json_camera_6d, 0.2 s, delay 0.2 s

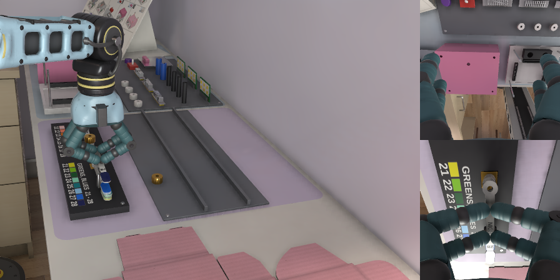R -194 40 810, -7 90 43, 93 -9 36, 0, tips 19 -8 108, 19 8 109, -19 8 109, -19 -8 109. L -273 -400 1240, -8 90 43, 38 42 -82, 112, tips 19 66 131, 19 -66 131, -19 -66 131, -19 66 131. Base. Camera 1216, 8 -90 -43
{"right": {"position": [-0.194, 0.040, 0.810], "rotation": [-0.365, -0.424, 0.829, 0.928, -0.094, 0.360], "gripper": 0.000, "thumb": [0.019, -0.008, 0.108], "index": [0.019, 0.008, 0.109], "middle": [-0.019, 0.008, 0.109], "ring": [-0.019, -0.008, 0.109]}, "left": {"position": [-0.273, -0.400, 1.240], "rotation": [0.921, -0.096, 0.378, 0.382, 0.424, -0.821], "gripper": 0.112, "thumb": [0.019, 0.066, 0.131], "index": [0.019, -0.066, 0.131], "middle": [-0.019, -0.066, 0.131], "ring": [-0.019, 0.066, 0.131]}, "base": [0.000, 0.000, 0.000]}

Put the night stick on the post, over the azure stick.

{"right": {"position": [-0.195, 0.043, 0.810], "rotation": [-0.373, -0.424, 0.826, 0.925, -0.097, 0.368], "gripper": 0.000, "thumb": [0.019, -0.005, 0.107], "index": [0.019, 0.004, 0.106], "middle": [-0.019, 0.004, 0.106], "ring": [-0.019, -0.004, 0.106]}, "left": {"position": [-0.273, -0.400, 1.240], "rotation": [0.921, -0.096, 0.378, 0.382, 0.423, -0.822], "gripper": 0.112, "thumb": [0.019, 0.066, 0.131], "index": [0.019, -0.066, 0.131], "middle": [-0.019, -0.066, 0.131], "ring": [-0.019, 0.066, 0.131]}, "base": [0.000, 0.000, 0.000]}
